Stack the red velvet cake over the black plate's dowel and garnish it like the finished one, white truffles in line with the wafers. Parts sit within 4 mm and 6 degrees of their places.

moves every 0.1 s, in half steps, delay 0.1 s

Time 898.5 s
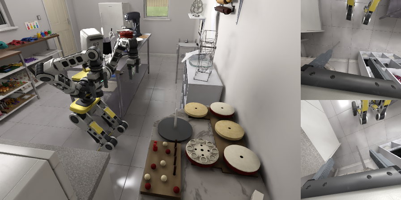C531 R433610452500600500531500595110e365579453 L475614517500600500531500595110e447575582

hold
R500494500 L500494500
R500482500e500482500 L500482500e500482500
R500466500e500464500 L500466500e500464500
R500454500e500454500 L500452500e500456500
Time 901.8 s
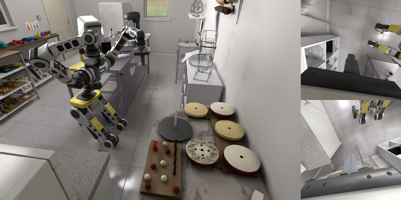C531 R433591452500600500531500595000e365560453 L492608555512599495402513515000e457559622

L526516545479428482500e496524564
L524512541474430480500e498528562
L523510537472432480500e497534559
L520510534470436482500e495532554
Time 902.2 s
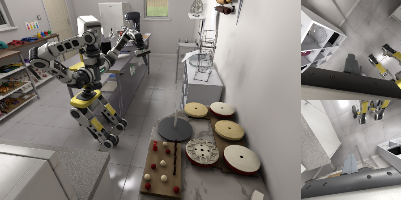C531 R433591452500600500531500595000e365560453 L498611565533594489414525456000e456566639

L517508528469440483500e496532547
L513502515466446483500e497528537
L510500507466450486500
L507498501467454487500
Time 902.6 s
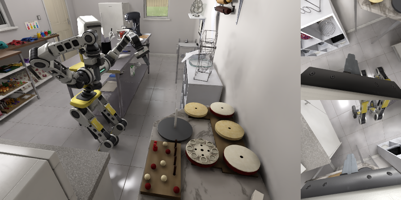C531 R433591452500600500531500595000e365560453 L501612569548586484439520423000e456571647

L503498500469458489500e496510516
L503498500470464490500e504518513
L504498499474472492500
L503498500484484496500
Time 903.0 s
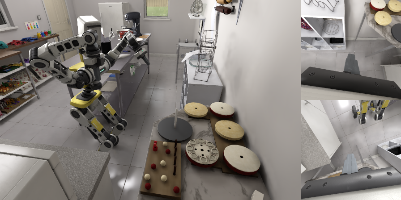C531 R433591452500600500531500595000e365560453 L502612569561577480467502406000e455575651

L500500500
hold
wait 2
R501500501503500497500
R506500503507502493500
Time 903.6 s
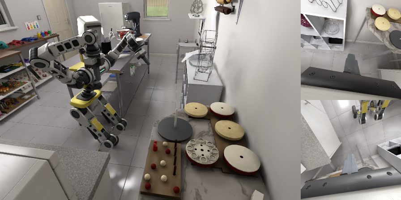C531 R433591452500600500531500595000e365561453 L502612569561576480469500405000e455575651

R507500504510504487500e484506496
R510500507514504483500e479508496
R514498511517504477500e474514492
R520496511522506472500e470522487
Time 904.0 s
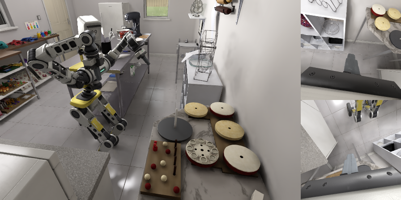C531 R435591454511599509532488594000e361563451 L502612569561576480469500405000e455575651

R523492514530508467500e466528486
R526486517534510463500e463532483
R530476518538512459500e462538482
R533466518544512456500e463544480
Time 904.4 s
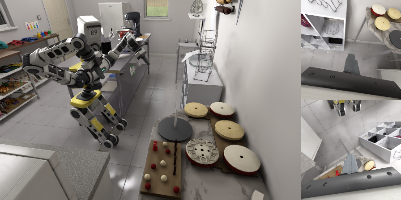C531 R439589457533591525532464588000e355567449 L502612569561577480469500405000e455575651

R534454517551514454500e466550478
R533442515555516453500e467554476
R530430510559516452500e472560475
R525418503565514452500e479566473
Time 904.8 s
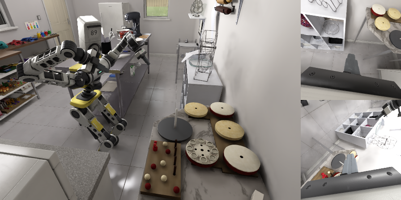C531 R446580460563561548522427564000e348578444 L502612569561577480469500405000e455575651

R523410494570514454500e486570472
R518408484578514459500e494570472
R515408473582512463500e503570472
R515414465583510467500e515570470
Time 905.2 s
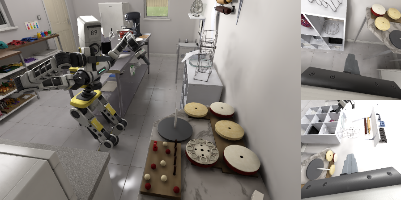C531 R451559459582499558493401509000e345596437 L502612569561577480469500405000e455575651

R517426457586506475500
R521440456588502483500
R531458457588500491500
R544476467585496502500
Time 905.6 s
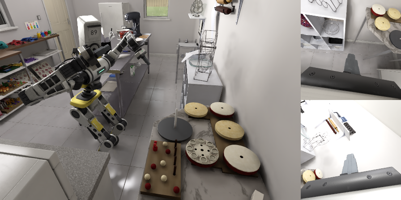C531 R455545451580458542477413455000e349606432 L502612569561576480469500405000e455575651

R555494484579490511500
R565510502574488519500
R572528521568486528500e572516484 Le499500501
R577546542561486538500e569500490 Le499500501
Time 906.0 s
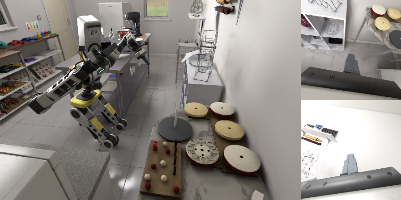C531 R468544448584447515489458410000e366615427 L502612569561577480469500405000e455575651

R577564556553486546500e568490494 Le499500501
R571578567544488552500e565480500
R560590568540492556500e557472503
R547600561536498561500e552472504
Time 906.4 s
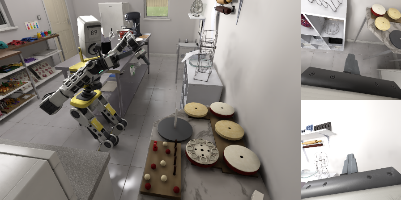C531 R482556459595470508506491401000e377613426 L502612569561577480469500405000e455574651

R533606555529502562500e547468507
R516606552520504562500e540464508
R500602548514508559500e535462510
R489598540509510557500e531462511
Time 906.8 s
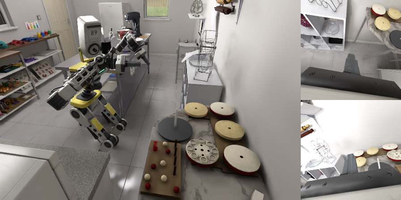C531 R490581473598519505502517401000e389604428 L502612569561577480469500405000e455575651

R478590531503512554500e527462513
R468578521499512550500e526466514
R463568514496514544500e520464514
R462558507493514538500e516468513
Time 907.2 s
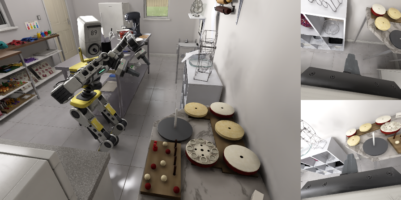C531 R485598478586550499488517402000e393598430 L502612569561577480469500405000e455575651

R462546502492514534500e513470513
R465536499490512530500e510472513 L500500500
R469528497492510523500e509478511
R473522496493510518500e509484508
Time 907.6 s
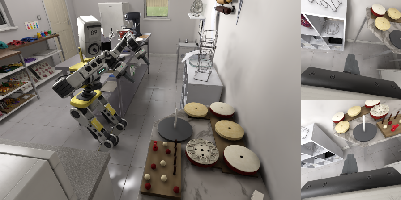C531 R477608479570570487475507403000e396592433 L502612569561577480469500405000e455575651

R480514497494508514500e506486506
R487508499497504509500e501490504
hold
hold
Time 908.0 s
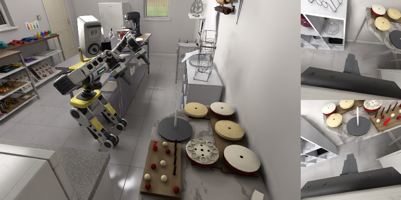C531 R473612479562576481469500405000e397589434 L502612569561577480469500405000e455574651

hold
B500500499
B501500492
B503500481
R500502497 B504500468
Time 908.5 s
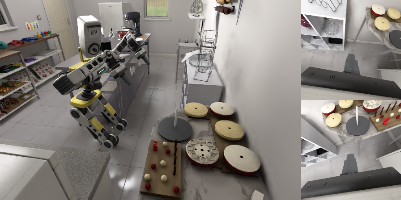C531 R472612477561577480468500405000e394589434 L502612567561576479468500405000e458574649

L500500497 B506500456
R499500499 B507500445
B508499436
R498500499 L501500498 B509499430
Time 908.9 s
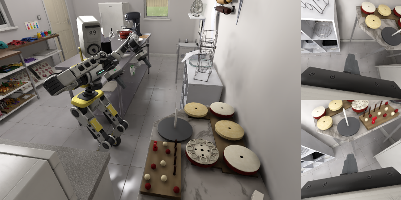C531 R464612467558576473457500410000e382589432 L504612552558577472457500410000e469574640

B510499425
B510500423
B510500424
B510499427
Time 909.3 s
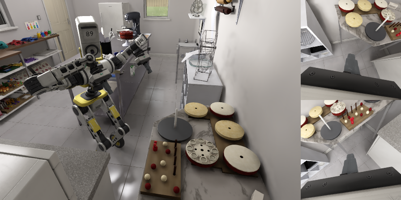C531 R443612447550577459436501423000e352589435 L504612520549577459436500423000e493574610

B509499431
B508499438
B507500447
B505500458
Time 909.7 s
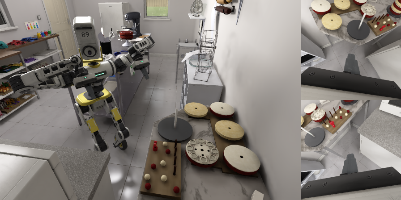C531 R425612437542576451423501436000e337589440 L498612497541577451423500436000e502574592

R502500500 B504500470
L500500502 B502500482
R502500500 L502500502 B502500494
B508500500
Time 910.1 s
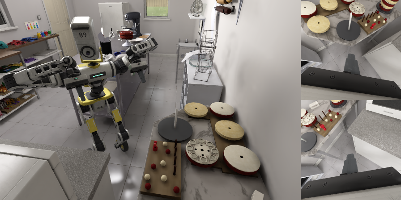C531 R415612433537577447417501444000e327589444 L493612486536577447417500444000e507574579

R502500500 B519500501
R502502496500500502500 B530500500
R502502496 B541500500
B549500501
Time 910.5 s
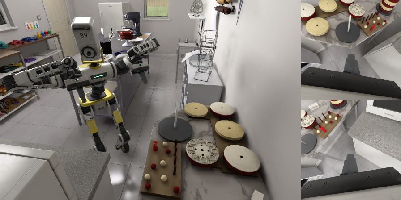C531 R420612425536577447417500444000e335589434 L499612479536576447417500444000e513574570

B556500501
B562500500
B566500500
B567500500
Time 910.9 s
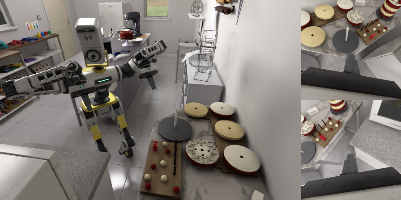C531 R435612405536577447417500443000e349589413 L513612458536576447417500444000e528574548

B566500501
B564500501
B560500500
B555500500
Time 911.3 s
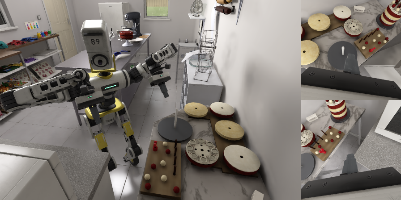C531 R451612381536577447418500443000e365589390 L529612435536577447417500444000e544574526

B547500500
B538500501
B527500500
B517500500
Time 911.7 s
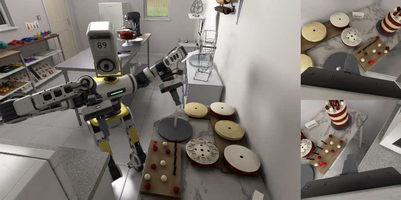C531 R462612365536577447418500443000e375589375 L540612419536577447417500444000e554574511

B506500501
B500500506
B499500515
B500500525
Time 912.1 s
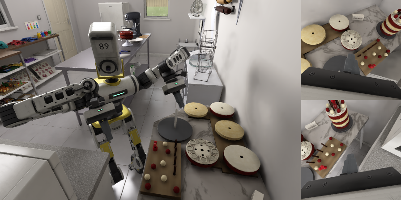C531 R465612363537577447418500442000e378589373 L542612418537577447418500443000e554574512

L502502500 B501500535
R502500500 B501500544
L502500502 B500500553
R502500500 L501500502500498500500 B500500561
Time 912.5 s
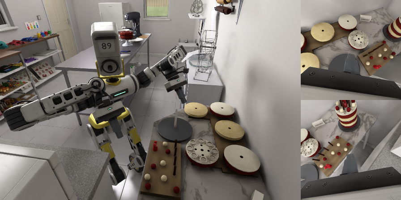C531 R478612367543577452425500433000e393589366 L549612430543577452425500434000e549575527

B500500567
B500500572
R502500501 B500500576
B500500579
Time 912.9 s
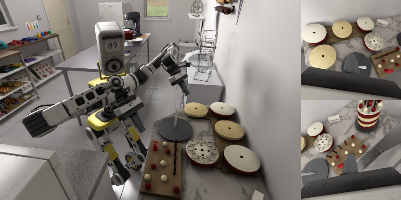C531 R498612375550577460438500421000e411588360 L556612450551576460439500421000e540575543

B500500580
B500500581
B500500580
B500500577
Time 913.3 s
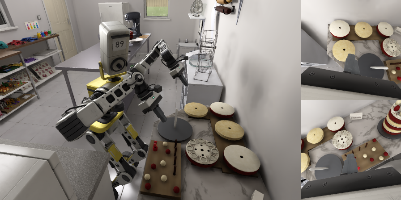C531 R524612395559577475462500408000e449588357 L560612483560576475462500407000e517575570

B500500573
B500500569
B500500563
B500500556
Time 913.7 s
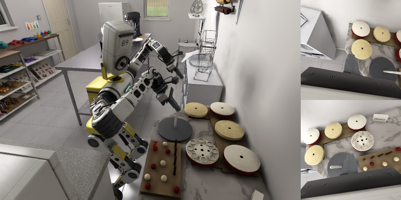C531 R539612412563577487480500402000e469588360 L557612506563576487481500402000e502575581

R499500498 B500500548
B500500539
R499500498 B500500529
L501500497 B500500519
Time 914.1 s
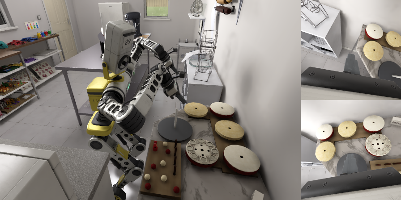C531 R548612429564577497496500400000e488588366 L552612524564576498496500400000e484575590

R499500498 B500500510
L501500497
R499500498
L500500500500502500500
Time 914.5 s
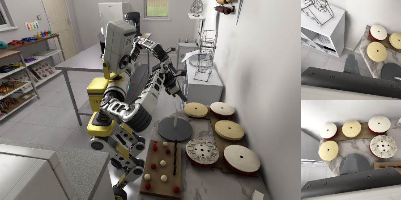C531 R550612432564577499499500400000e490589367 L551612526564576499499500400000e482574591

hold
hold
hold
hold
E512510
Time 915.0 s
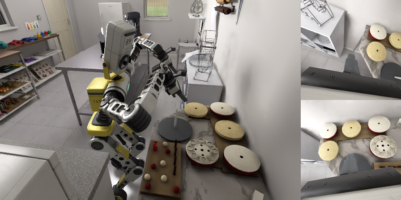C531 R549612431564577499499500400000e490589367 L551612526564576499498500400000e482575591

E537531
E564554
E578566
E569558
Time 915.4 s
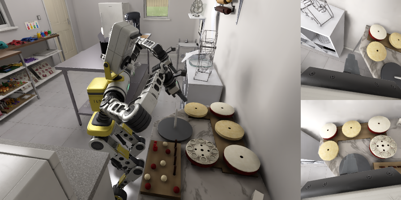C531 R549612431564577499499500400000e490589367 L551612526564576499498500400000e482575591

hold
hold
hold
hold
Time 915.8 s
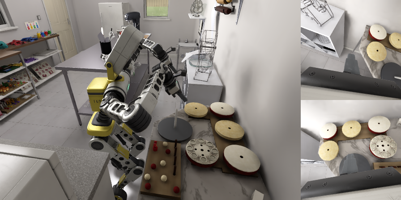C531 R549612431564577499499500400000e490589367 L551612526564576499498500400000e482575591

hold
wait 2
R523512507500502500500 L529512488500502500500
R548524514500504498500 L559524476500504498500
R569536517500504498500 L579534471
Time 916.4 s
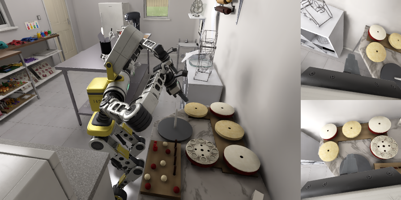C531 R554614433565576498497500400000e493589369 L557614524565576498497500400000e486574588

R573536519500504498500 L583534469500504498500
R573536519500504498500 L586536464499506496500e556500454
R573536521499504496500 L586536464499506496500
R575536520499504496500 L586536464500506498500
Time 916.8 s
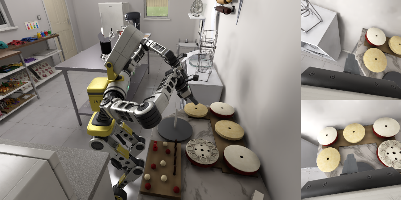C531 R568621436565576496495499400000e500591374 L573621518566575496494500400000e496574581

R575534520499506496500 L586536464500504498500
R575536520e538508543 L584536465499504496500
R575536520500504498500 L584534465499506496500
R577534520499504496500 L582534465499506496500
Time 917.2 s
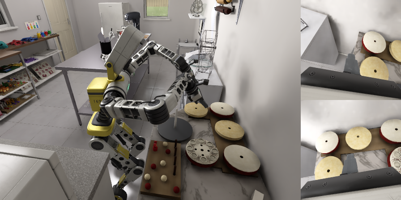C531 R587630441566574493490499400000e511594385 L593630509566575493490500400000e511580568

R577536520499506496500 L584536465499506496500
R577536520 L582536465
R578536522502504498500 L582534465499504496500
R579536520501504496500 L582534465499506496500
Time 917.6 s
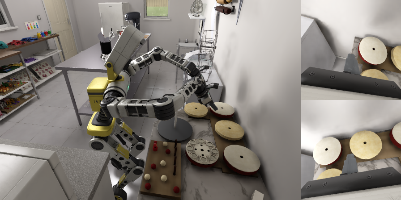C531 R601637445567573491487499401000e517597393 L608637503567574492487500401000e518586558

R577534520499504496500 L580534465499506496500
R569530517500504498500 L571530470
R554524515500504498500 L555522475500504498500
R531512508 L530512486
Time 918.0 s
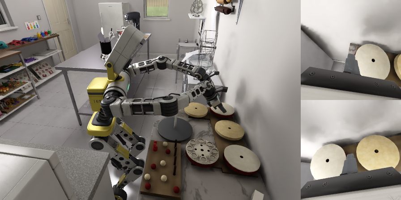C531 R618645449568572488484499401000e524605410 L625644495568573489483500401000e526601539

hold
L502498500
hold
hold
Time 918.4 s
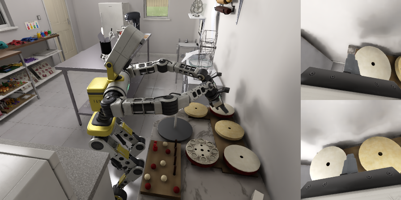C531 R619645450568572488484499401000e525606412 L627645495568572488483500401000e527602537

R502520500 L502520500
R504542499502500500500e504514503 L504542499
R504550499 L504550499498498500500
R500542502 L502542500
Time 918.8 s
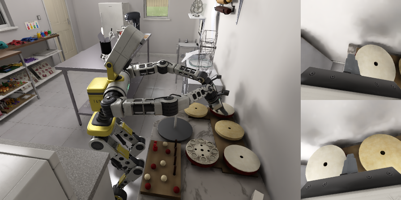C531 R620652450568572489484500401000e525608412 L628652495568572488483500401000e527606537

R499526506 L497526496
R501512510 L497512490
R501504510 L498502488
R501500510 L499500490
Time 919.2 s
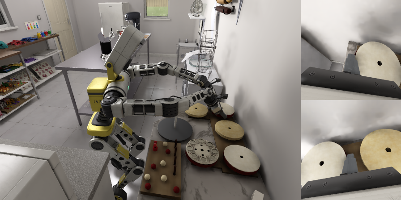C531 R620656451568572488484500401000e526610413 L627655493568572488484500401000e528608536

R501496508 L499496492
R501490508500500500500 L497492492
R501482508 L497482490
R499476510 L497474490
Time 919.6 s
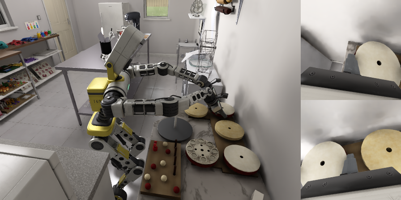C531 R620654451568572487483499402000e526609415 L627654493568572489484500401000e528607535

R499470510 L499470490
R499468510 L499468490
R499470508 L497472490
R499476508 L496476488
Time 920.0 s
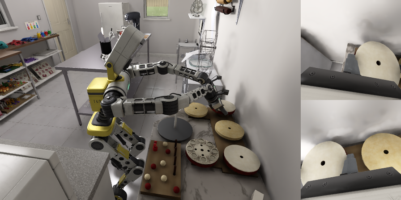C531 R620649452568572487482499402000e525607415 L627649493568572489484500401000e527604535

R499486508
hold
R501496508
hold
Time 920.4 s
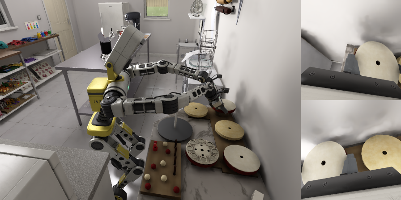C531 R620647452568572487483499402000e525606415 L627647492568572489484500401000e527604534

hold
R475476507502494500500 L471474496500498498500e492458527
R451452511502490500500 L439452500500494498500
R435434513502488498500 L417434501498490500500
